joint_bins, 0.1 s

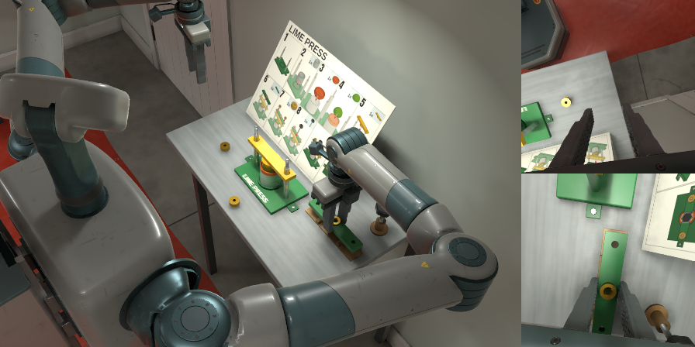R joints 84 25 -94 106 -97 85 -3, 558 -67 41, 0 0 -100, 99 -11 0, 32. L joints 107 70 -100 108 97 -94 25, 534 452 189, 0 0 -100, 22 98 0, 47. Torso joints 661. Base. Camera -43 -534 1078, 41 51 -76, 77 -63 -1

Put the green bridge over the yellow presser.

134 127 132 128 135 133 129 0 128 128 128 128 128 128 128 95 128 128 128 128
